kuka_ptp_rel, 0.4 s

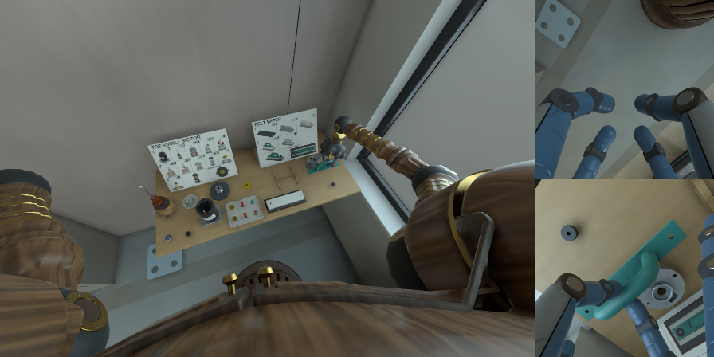R joints 65 60 -96 80 61 -79 11, 680 -477 943, 1 0 -100, 99 14 1, 15, tips 0 -18 178, 122 0 175, 0 16 178, -116 0 177. L joints 38 75 99 140 -74 -96 -88, -8 593 1175, 0 0 -100, 0 -100 0, 40, tips 0 30 179, 30 0 179, 0 -29 179, -30 0 179. Torso joints 570. Base. Head -10 58. Camera 104 -13 1799, 52 -10 -85, -18 -98 0

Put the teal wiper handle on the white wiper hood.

R: PTP_REL {A1 1.41, A2 -2.16, A3 -2.97, A4 11.47, A5 -3.68, A6 -3.26, A7 10.43}
R: GRIP(0.3)
L: PTP_REL {A1 -0.09, A2 -0.09, A3 0.24, A4 -0.03, A5 0.25, A6 0.10, A7 0.08}
L: GRIP(40.0)
SET_torso({t1 1.7})
